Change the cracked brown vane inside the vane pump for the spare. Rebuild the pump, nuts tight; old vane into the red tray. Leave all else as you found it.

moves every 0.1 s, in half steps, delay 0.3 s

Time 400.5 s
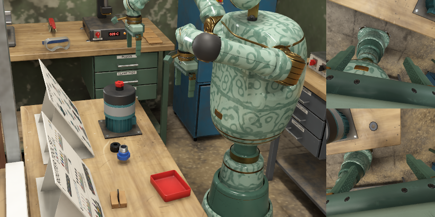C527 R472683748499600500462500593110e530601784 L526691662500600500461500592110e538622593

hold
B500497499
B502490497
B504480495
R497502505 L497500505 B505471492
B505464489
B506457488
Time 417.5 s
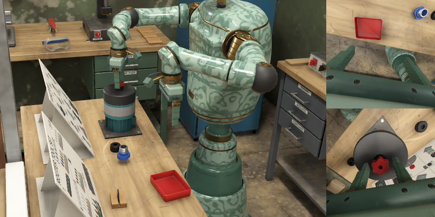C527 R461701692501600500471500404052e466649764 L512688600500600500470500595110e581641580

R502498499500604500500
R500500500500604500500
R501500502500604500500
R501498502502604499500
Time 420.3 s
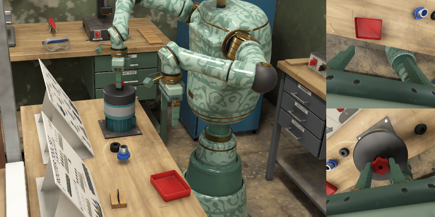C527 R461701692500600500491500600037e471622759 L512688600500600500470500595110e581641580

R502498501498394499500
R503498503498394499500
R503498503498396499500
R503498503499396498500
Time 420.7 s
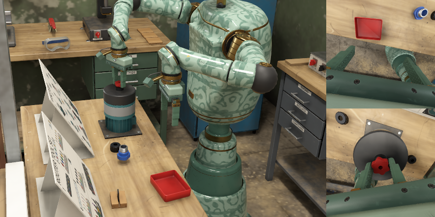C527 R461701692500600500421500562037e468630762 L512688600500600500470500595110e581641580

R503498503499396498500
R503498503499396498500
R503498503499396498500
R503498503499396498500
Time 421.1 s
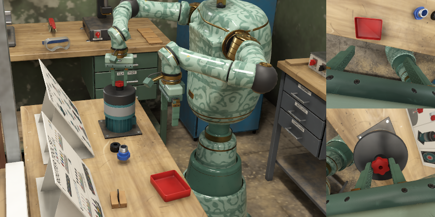C527 R461701692500600500401500486037e467638764 L512688600500600500470500595110e581641580

R501498504499396498500
R501498502499396498500
R501498502499396498500
R501498502500396500500
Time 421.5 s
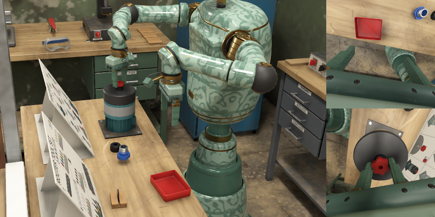C527 R461701692500600500441500419037e466645764 L512688600500600500470500595110e581641580

R501498502500394500500
R501498502500394500500
R501498502498396501500
R501498502498396501500
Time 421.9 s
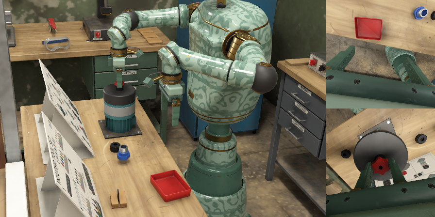C527 R461701692501600500518500402037e466653764 L512688600500600500470500595110e581641580

R502498501498396501500e506538494
R502498501498396501500
R502498501498396501500
R502498501498402501500
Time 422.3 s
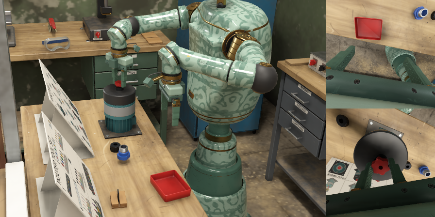C527 R461701692500600501583500445037e467659763 L512688600500600500470500595110e581641580

R502498501498440499500
R502498501499480498500
hold
hold
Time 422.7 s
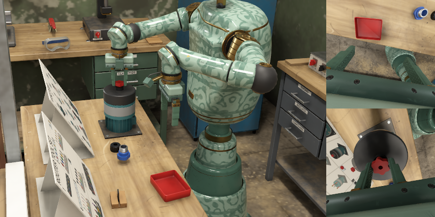C527 R461701692500600500599500514037e469667761 L512688600500600500470500595110e581641580

R502498501500502500515
hold
hold
hold
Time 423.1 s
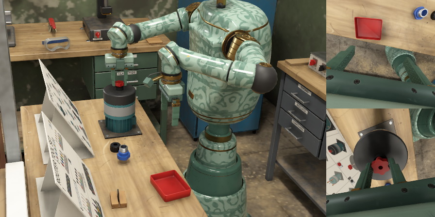C527 R461701692500600500598500518037e469667761 L512688600500600500470500595110e581641580

R500500500500508500500
R500498500500544500500e498492501
R501498502500584500500
R501500502500602500500
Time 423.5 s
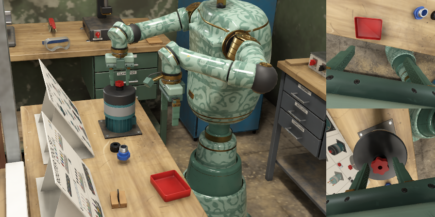C527 R461701692500600500599500517052e469667761 L512688600500600500470500595110e581641580

R500498500500604500500
R500498500501604498500
R502498501499606498500
R502498501500606500500e495470506
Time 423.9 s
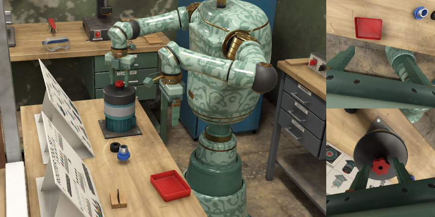C527 R461701692500600500590500456052e468663762 L512688600500600500470500595110e581641580

R500498500502604499500
R500500500502604499500
R502500499500602500500
R502498501500604500500
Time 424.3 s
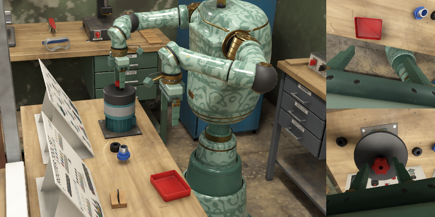C527 R461701692501600500530500405052e467655764 L512688600500600500470500595110e581641580

R501496502500604500500
R500498500500606500500
R500498500502604499500
R501498502502604499500
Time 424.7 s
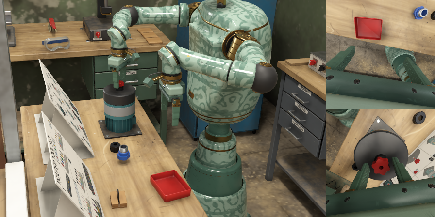C527 R461700692501600500452500412052e466647764 L512688600500600500470500595110e581641580

R501498502500604500500
R502498499500604500500
R502498499502604499500
R500498500502604499500
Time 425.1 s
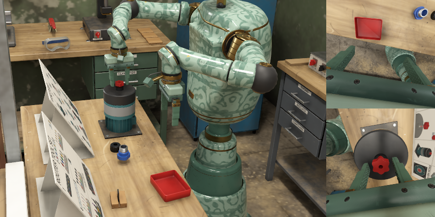C527 R461700692501600500403501474052e466639764 L512688600500600500470500595110e581641580

R500500500500604500500
R501500502500606500500
R501498502500604500500
R500498500500604500500
